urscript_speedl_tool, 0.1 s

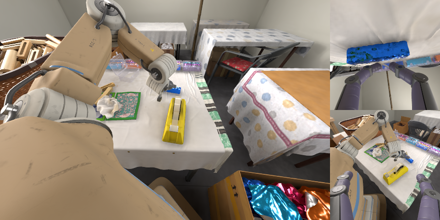R 160 33 90, -61 51 61, 74 8 67, 126, tips 0 -74 146, 0 74 147. L 16 365 544, 19 57 80, -95 -10 29, 15, tips 0 16 146, 0 -15 147. Camera 418, 0 73 68, 100 0 0

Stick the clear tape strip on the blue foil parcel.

speedl(in_tool([0.000, 0.000, 0.000, 0.00, 0.00, 0.00]), a=5) # right
rq_move(0) # right
set_thumb([0.000, 0.000, 0.000]) # right
set_index([0.000, 0.000, 0.000]) # right
speedl(in_tool([0.005, -0.003, 0.003, 0.00, 0.00, 0.00]), a=5) # left
rq_move(224) # left
set_thumb([0.000, 0.000, 0.000]) # left
set_index([0.000, 0.000, 0.000]) # left
